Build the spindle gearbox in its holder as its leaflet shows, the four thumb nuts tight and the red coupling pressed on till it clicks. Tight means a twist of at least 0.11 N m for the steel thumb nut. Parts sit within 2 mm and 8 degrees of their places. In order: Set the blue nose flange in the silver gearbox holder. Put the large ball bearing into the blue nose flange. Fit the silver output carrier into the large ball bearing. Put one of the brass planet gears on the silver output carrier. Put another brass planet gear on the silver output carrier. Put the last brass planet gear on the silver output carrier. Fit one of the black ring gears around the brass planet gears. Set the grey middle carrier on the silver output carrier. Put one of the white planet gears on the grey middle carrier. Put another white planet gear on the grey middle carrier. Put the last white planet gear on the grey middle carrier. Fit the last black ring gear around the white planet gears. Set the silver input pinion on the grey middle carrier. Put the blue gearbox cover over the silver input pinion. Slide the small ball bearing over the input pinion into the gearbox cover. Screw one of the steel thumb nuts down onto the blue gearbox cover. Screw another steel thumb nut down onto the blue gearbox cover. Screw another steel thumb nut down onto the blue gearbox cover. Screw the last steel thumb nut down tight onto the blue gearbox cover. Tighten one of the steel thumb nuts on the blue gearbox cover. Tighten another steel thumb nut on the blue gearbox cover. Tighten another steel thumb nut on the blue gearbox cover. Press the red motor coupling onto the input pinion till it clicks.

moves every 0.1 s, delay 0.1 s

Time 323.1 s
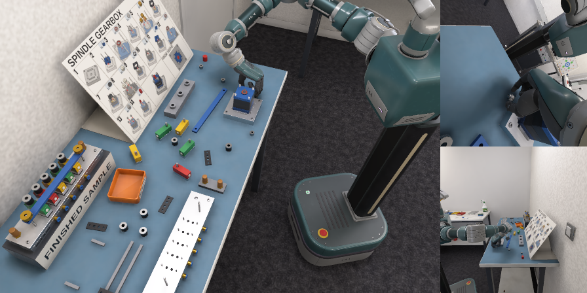C552 R528725485499597474600500495015t515526624i515568625m507544574r490541566l479539559e562654545

Rt500504500i500495500
Rt501506499i501495499m500500498r500500499l500500499
Rt500501500i500498500m499500500r500499500l500499500
Rt500503500i500496500
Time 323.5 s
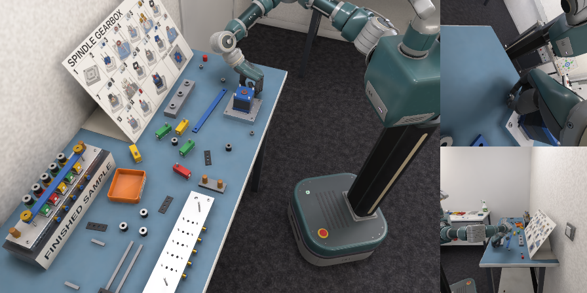C552 R528725485499597474600500495005t515533624i516561625m507544573r490541566l479539559e562654545

Rt500501499i500498499
Rt501506498i501494498m500500498r500501498l500501498
Rt501507498i501494498m501500497r500500497l501500497
Rt501508498i501494498r500500497l501501497
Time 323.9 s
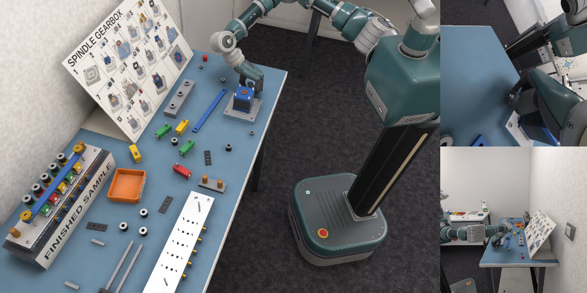C552 R528725485499597474600500495004t515533624i516559625m506544573r490540565l479539558e562654545

Ri501494498m500500497r500500497l501501497
Rm500500497r500500497
Rm500500497r500500497l500500498
Rm500500497r500500497l500500498
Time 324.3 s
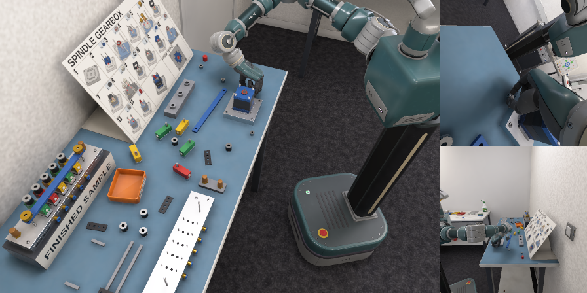C552 R528725485499597474600500495003t515534624i516559625m506544569r490540561l479540555e562654545

R501498499
R501495499m500500497r500501498l500501498
R502491502
R503488507500501500500m500500497r500501498
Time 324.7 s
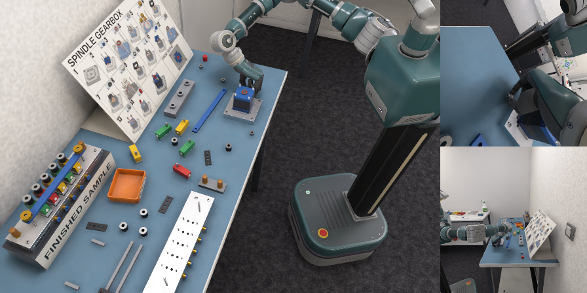C552 R528724485499597474600500495000t515536623i516557624m507544566r490541558l479541552e562653545

R505489516500502500500t500502500i500498500r499501499l500501499
R507494526500503500500i500499500m500501499r499502499
R509498532500504500500t499495502i499505502m500499510r500499509l500498508e522501521
R510499534500505500500t499497501i499504501
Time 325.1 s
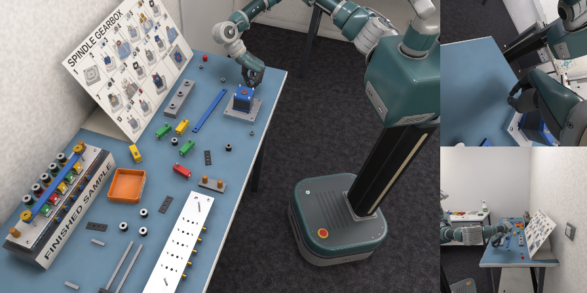C552 R530721493498597474600500492000t516539623i517554624m507545564r490542557l478542552e567653550

R510500532500505500500t500502500i500499500m500500506r500499506l501499505
R509502531500505500500t500499500i500502500m499501502r500500502l501500502
R506502521t500503499i500498499l501500500
Rt501506498i501495498m500500497r500500497l500500497
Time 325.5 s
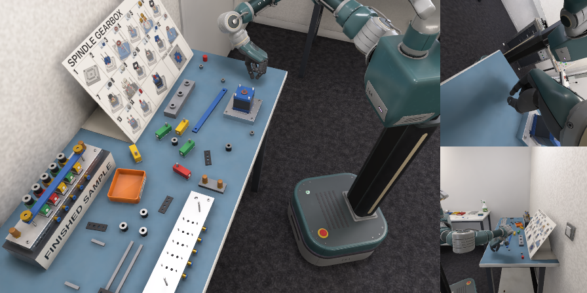C552 R533721506496596474599500485000t515538624i516557624m506544573r490540565l479539559e576655558

Rr500500497l500500497
Rt500504499r500500497
R501499500t500499501i500502501m500500497r500500497l501501498
Rm500500497l500501498
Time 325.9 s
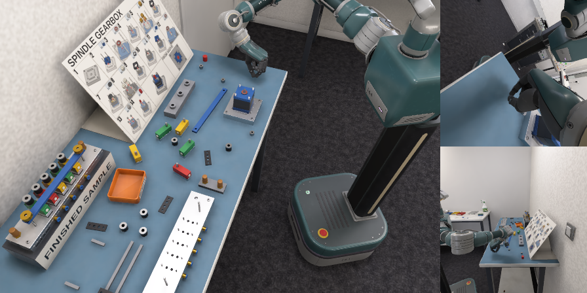C552 R533721507496597474599500485000t516541623i517554623m506544570r490540562l479539556e578656559

Rm500500497r500501498
R501497495t500498500i500501500m500500499r500501500
R499491489501499500500t500493501i499506501m500500502r500500502l500500502
R496488480503497500500t499488501i498511501m500501504r500499504
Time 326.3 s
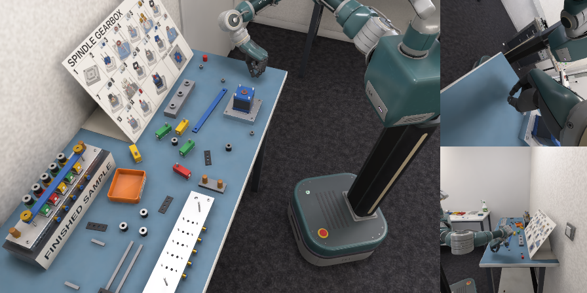C552 R533721507496597474599500485000t516539623i517556624m506544567r490541560l479540555e578656559

R493489469504495500500t499488501i498511501r500500505
R492492464505494499500m500500502l500500502
R492494465505494499500t500496500m500500502r500500502
R494496473504496500500i500501500l500500502
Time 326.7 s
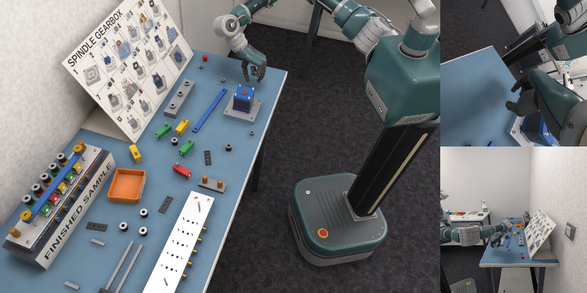C552 R530717495498598480600500492014t515527625i515567625m507545571r490541566l478540557e570652552

R497498482502497500500m500500502
R498498490l501499502
R499498494m500499501
hold
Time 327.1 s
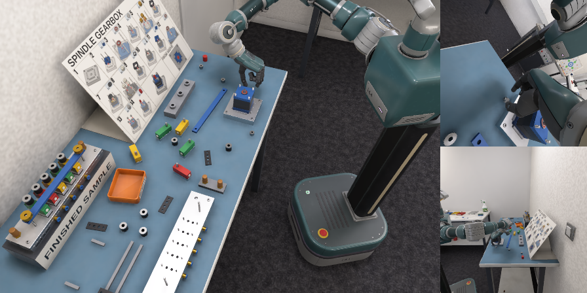C552 R528716488499598482600500495016t515526624i515568625m507544573r490540566l479540560e563650545

R501499498501500500500
hold
hold
hold
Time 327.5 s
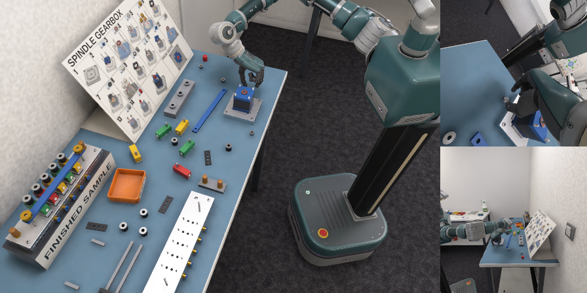C552 R528716488499599483600500495015t515526624i515568625m507544574r490540566l479539560e563650544

hold
R502501497497499501500
R502504495495498501500e501500501
R503508493494498501500e499503500
R502511493495498500500
R502515495496498500500
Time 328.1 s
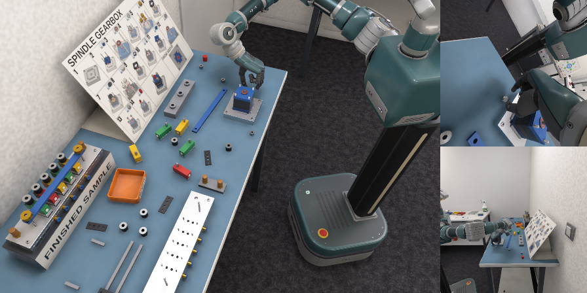C552 R529717486499597478600501497015t515526624i515568625m507544574r490540566l479539560e563650545

R501516498
R501514499
R501510499
R501507499
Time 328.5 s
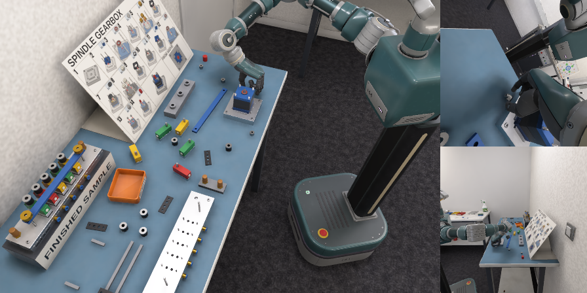C552 R529723485500597474600500499015t515526624i515568625m507544574r490540566l479539560e562653545

R501505499
R501503499
hold
hold
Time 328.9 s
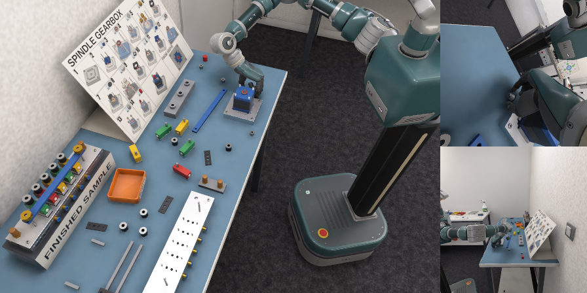C552 R529726485499597474600501499015t515526624i515568625m507544574r490540566l479539560e562654544

hold
R502500499t501502500i500498500
Rt500508500i500492500
Rt500505500i500494500
Rt501507499i501495499m500500499r500500499l500500499
Rt501511497i501492497m500500497r500500497l500500497
Ri501493498
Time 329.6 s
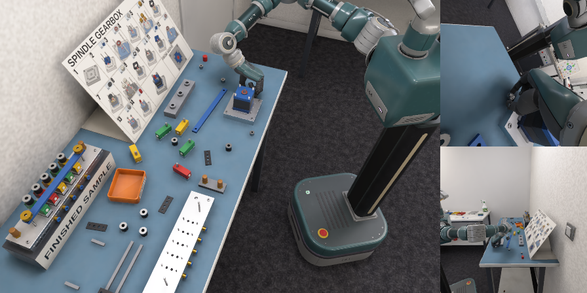C552 R529726485499597474600501499008t514530625i515561625m507544574r490540566l479539560e562654544

Rm500500497r500500497l501500497
Rt501503499i500497499m500500497r500500497
Rt501501500i500499500m500500497l500500498
Rm500500497r499501498
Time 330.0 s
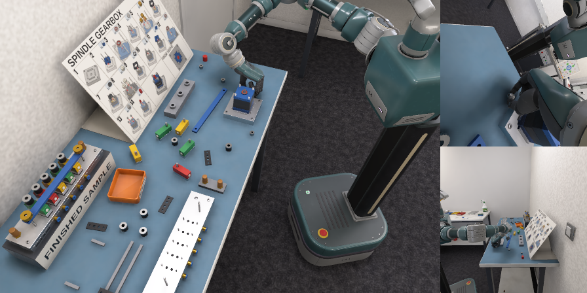C552 R529726485499597474600500499003t514534624i516560625m507544570r491540562l479539556e562654544

Rl500501499
Rt501503500i501498500m499500500
hold
Ri500497499m500500501r500501500
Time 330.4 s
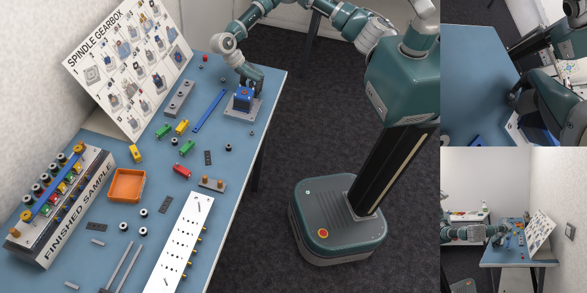C552 R529726485499597474600500499004t515533624i516560625m506544567r490541560l479540555e562654544

R501499500t500504499i500495499
R501498500t500503499i500496499m500500499r500501499
R501495499i500497499
R501492499m499500500r500500501
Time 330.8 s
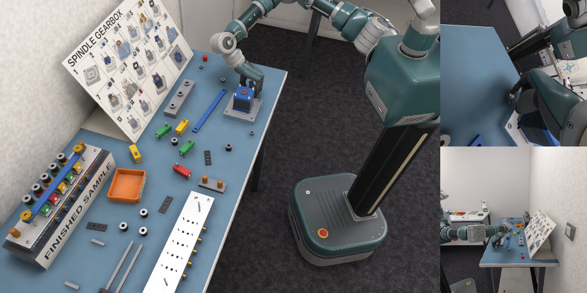C552 R529725485500597474600500499004t515533624i516560625m506544567r490542560l479540555e562654545

R501490499m500500501r500500501
R501491501
R502493501
R502494502
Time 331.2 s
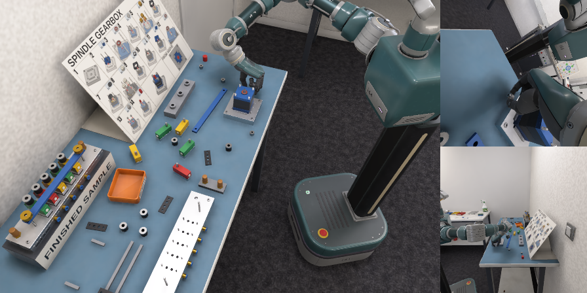C552 R529722485499597474600500499004t515533624i516560625m506544568r490541561l479540555e562653545

hold
hold
hold
R503499507500501500500
R505499514500503500500
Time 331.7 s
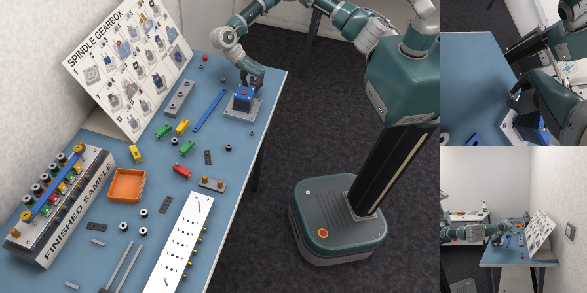C552 R529721486499597474600500499004t515533624i516560625m506544568r490541561l479540555e563652546

R507500523500505500500
R508500528500506500500
R508500531500506500500
R508500531500506500500e522504519
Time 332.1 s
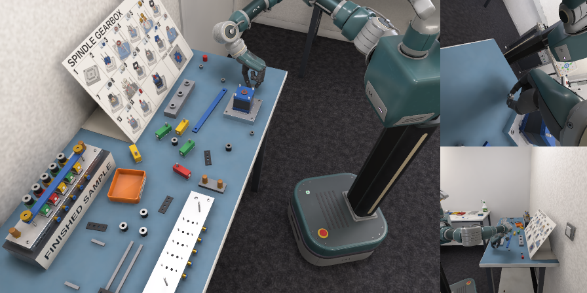C552 R531721494498597474600500493004t515533624i516560625m506544568r490541561l479540555e569654552

R508502529500506500500
R507504526500505500500
R506507519500503500500
R503509511501502500500
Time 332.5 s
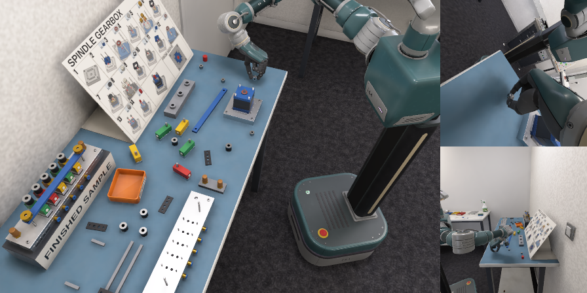C552 R534722507496596474599500485004t515533624i516560625m506544568r490541561l479540555e577656559

R502509504
R501507500
hold
hold
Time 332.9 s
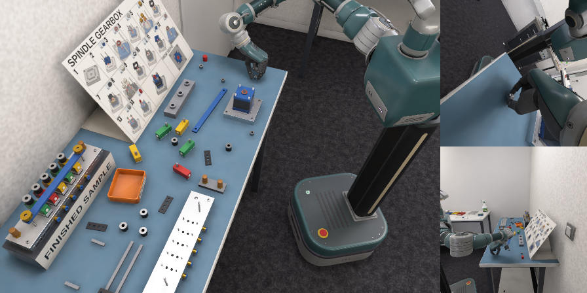C552 R534725510496597475599500483004t515533624i516560625m506544568r490541561l479540555e579658560

hold
Rt500502500i500498500
Rt500501500i500499500
Rt500499500i500501500
Rt500498500i500502500
Rt500497500i500503500
Rt500497500
Rt500495500i499505500m500500502r500500502l500500502
R501500500i499505500r500499503
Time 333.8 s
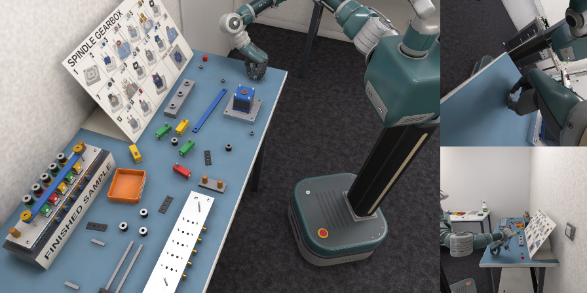C552 R534725510496597475599500483008t514530624i516563625m506544568r490541561l479540555e579658560

Rm500500502r500498503
Rt501498500m500500502r500499503l500500502
R501499499502500500500m500500502
R501499498505500499500t501498500m500500502
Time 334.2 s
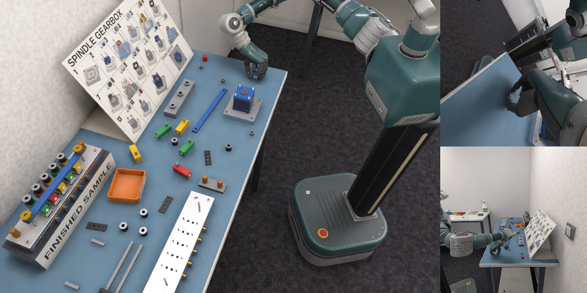C552 R534726510496597475599500484014t514527624i515567625m506544571r490540564l478540557e579658560

R501498497510500499500m500500502r500500501l500499501
R501497496514500498500
R501497496518500497500m500500502
R501498496521500496500l501500501e479485480
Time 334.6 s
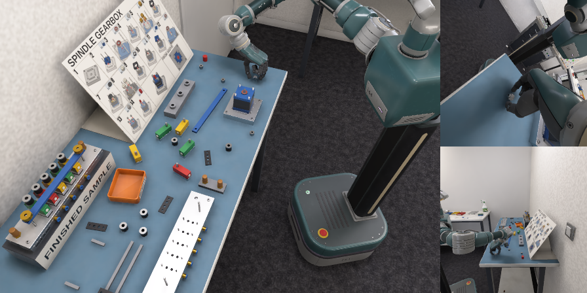C552 R534725510497599486599501483016t515525624i515568625m507544573r490540566l478539559e576656558

R501499495523500496500
R500499495524500496500
R501500495523500496500
R500501496522500496500
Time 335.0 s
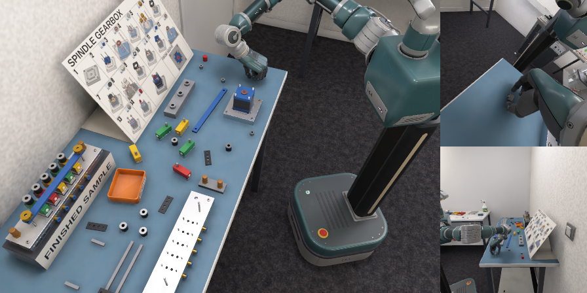C552 R534725509502599517599500483016t515525624i515568625m507544574r490540566l479539559e567650549

R501501496520500496500
R501501497518500497500
R501500497515499498500
R500500498512499498500
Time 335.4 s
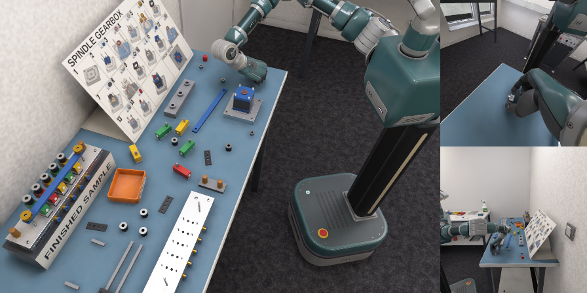C552 R534725509507590543599500483016t515525624i515568625m507544574r490540566l479539560e558648538

R501500498509500498500
R501501498506501499500
R501500499504500500500
hold
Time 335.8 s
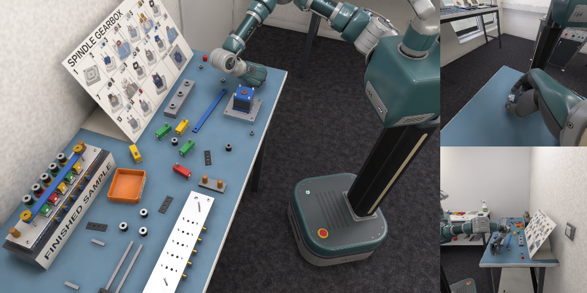C552 R534725508509583555599500483016t515525624i515568625m507544574r490540566l479539560e555648533

hold
hold
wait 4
R502500496
R502501494
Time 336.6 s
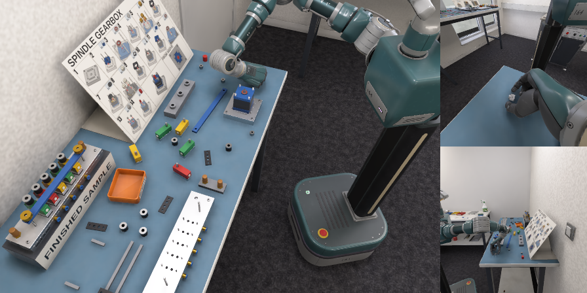C552 R534725509509582556599500484016t515525624i515568625m507544574r490540566l479539560e554648532

R502503495
R501503498
hold
R501502500i500499500
Rt500504499i501495499m500500499r500500499l500500499
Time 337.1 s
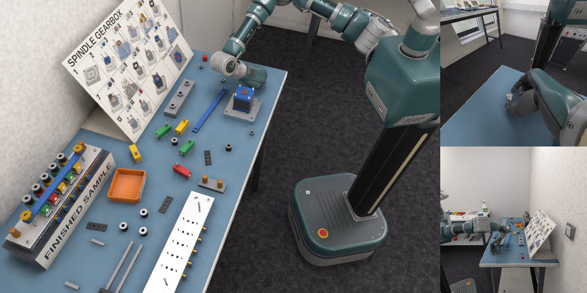C552 R534726507509582556599501484016t516525624i515568625m507544574r490540566l479539560e554649531

Rt500508499i501491498m500500497r500500497l500500497
hold
Rt498499501i499504501m500500501r500500501l500500501
R502500500500501499500l500500502
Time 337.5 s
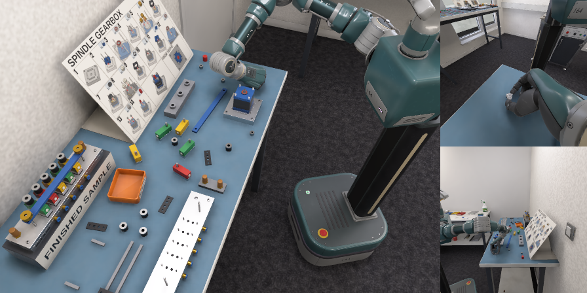C552 R534726507509582556599501484008t517529624i516560624m507544572r490540563l479540557e553649531

R502499500t498502500i500500501
Rt498504500i500493500
Rt499505500i500496500
Rt499505500i500496500
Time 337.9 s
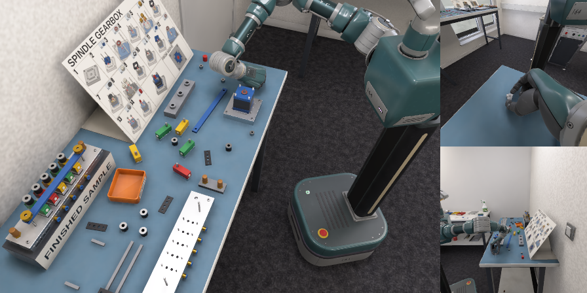C552 R534726507510582556599500483008t516529625i515561625m507544574r490540566l479540559e553649531

Rt499506499i501496500
Rt499506499
Rt499502499i500499499
Rt499506498i500495498m500500499r500500499
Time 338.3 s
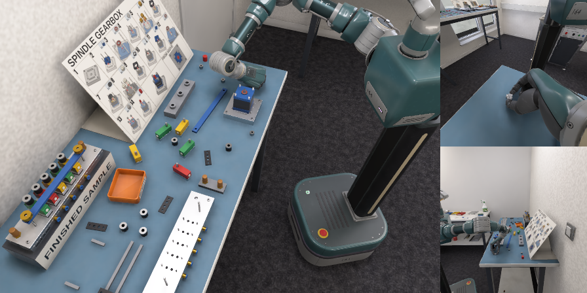C552 R534726507510582556599500483005t516532625i516559626m507544574r490540566l479540559e553649531

Rt500510497i501492497m500500497r500500497l500500497
Rl501500497
Rm500500497r500500497
Rt499506499i501495499m500500497r500500497l501501498
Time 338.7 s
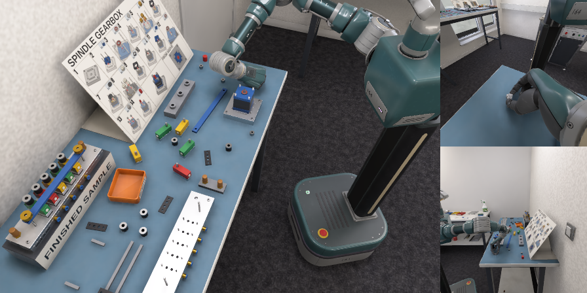C552 R534726507510582556599500483004t516532624i516558625m507544571r490540563l479540556e553649531

Rt499504499i500497499m500500497l500500498
Rm500500497r500501498l500501498
Rt499505499i501495499
Rt499504499i500496499r499502500
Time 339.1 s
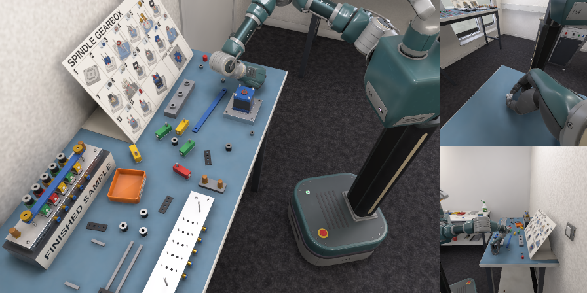C552 R534726507510582556599500483004t516532624i516559625m507544567r490540560l479540554e553649531

R501498500
R501496500
R501494500
R502492499498500501500
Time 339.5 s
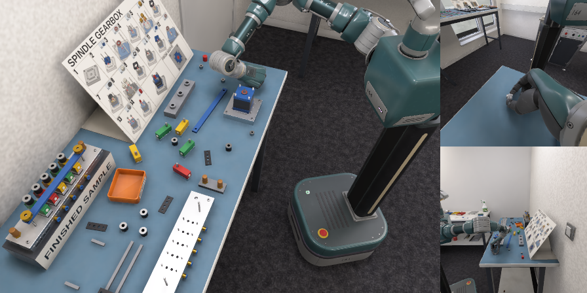C552 R534725507510582556599500483004t515532624i516559625m507544567r490542560l479541554e554649531

R502491499496500501500t501504499i501496499m500500501l500499501
R501491500494500501500
R501494500494500501500
R501496500495500501500
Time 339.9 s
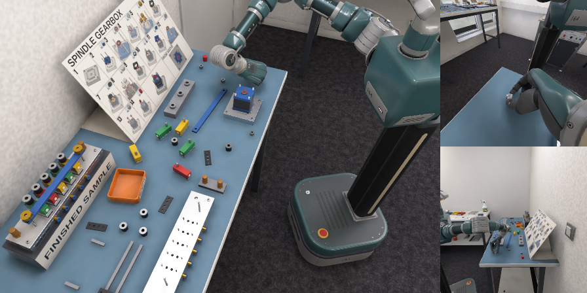C552 R534722507509585551599500483004t516532624i516559626m507544568r490542560l478540555e556647534

R501498499497500501500
R501498499
hold
hold
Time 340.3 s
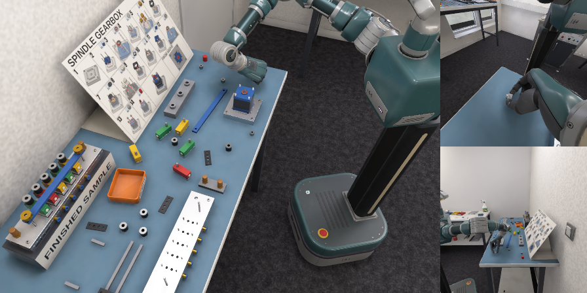C552 R534721507508587548599500483004t516532624i516559626m507544568r490542560l478540555e557647536

hold
R502498500496500501500e504498505
R502497501491500501500e508499511
R502497502486500502500
R501498502482500503500
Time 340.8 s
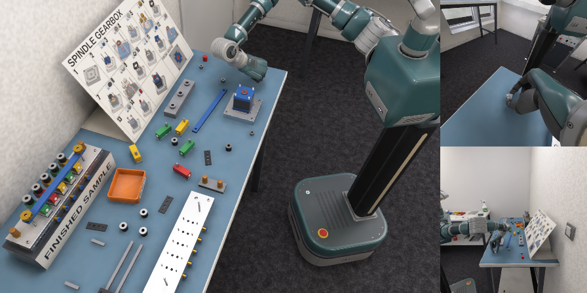C552 R534721507507591541599500483004t516532624i516559626m507544568r490542560l478540555e559646538

R501499502478500505500
R502499503476500505500
R502499504474500505500
R502499504474500504500
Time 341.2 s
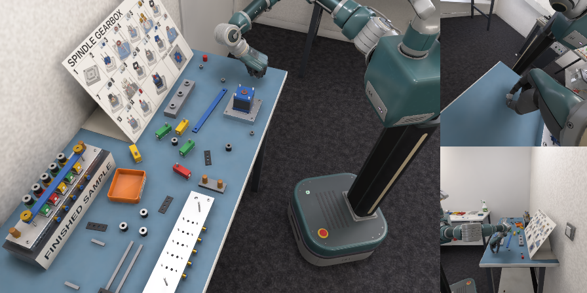C552 R534721508502599512599500483004t516532624i516559626m507544568r490542560l478540555e567649549

R502500504474500504500
R501501503474501505500
R501502504474501505500
R502502504474500505500
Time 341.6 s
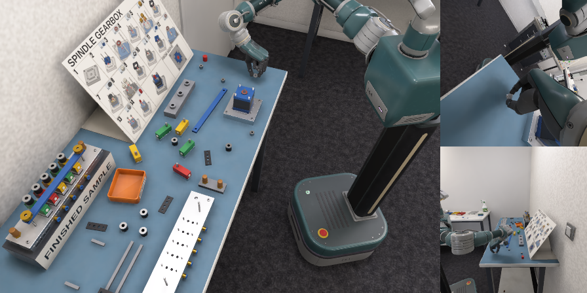C552 R534721508496597476599500483004t516532624i516559626m507544568r490542560l478540555e578656559

R502502504474500505500
R501502503474500505500
R501502503476500504500
R502502502479500503500e510506505
